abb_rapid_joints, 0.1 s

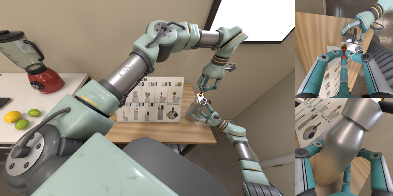R joints 37 16 -32 57 -77 74 154, 594 -12 897, 20 98 1, 98 -20 -1, 66, tips 0 -61 146, 19 25 142, -20 25 143. L joints 108 1 -111 54 -95 102 -94, 599 2 1065, 0 0 -100, -37 -93 0, 5, tips 0 11 146, 9 -5 146, -8 -4 146. Torso joints 390. Base. Head 33 47. Camera 93 42 1424, 57 37 -73, 54 -84 0
T_ROB_R: MoveAbsJ [37.0,16.1,-31.7,57.2,-76.7,73.7,154.0], vmax, fine, tool0;
T_ROB_R: g_MoveTo 66.1;
T_ROB_R: Set_thumb [0.0,-60.5,146.3];
T_ROB_R: Set_index [18.8,24.6,142.5];
T_ROB_R: Set_middle [-19.7,24.8,142.9];
T_ROB_L: MoveAbsJ [108.1,0.9,-111.1,54.5,-95.1,102.0,-94.5], vmax, fine, tool0;
T_ROB_L: g_MoveTo 4.5;
T_ROB_L: Set_thumb [0.0,11.4,145.7];
T_ROB_L: Set_index [8.8,-4.7,145.9];
T_ROB_L: Set_middle [-8.4,-4.2,146.2];
Set_torso [389.5];
Set_base [0.0,0.0,0.0];
Set_head [32.7,47.0];

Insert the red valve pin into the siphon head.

T_ROB_R: MoveAbsJ [36.9,16.1,-31.9,57.0,-76.9,73.6,153.7], vmax, fine, tool0;
T_ROB_R: g_MoveTo 50.9;
T_ROB_R: Set_thumb [0.0,-45.8,147.0];
T_ROB_R: Set_index [18.7,18.4,141.9];
T_ROB_R: Set_middle [-21.5,16.3,142.4];
T_ROB_L: MoveAbsJ [107.4,1.1,-111.0,55.0,-95.4,101.3,-93.7], vmax, fine, tool0;
T_ROB_L: g_MoveTo 0.0;
T_ROB_L: Set_thumb [0.0,2.2,141.0];
T_ROB_L: Set_index [-4.0,3.0,137.4];
T_ROB_L: Set_middle [3.6,2.8,139.2];
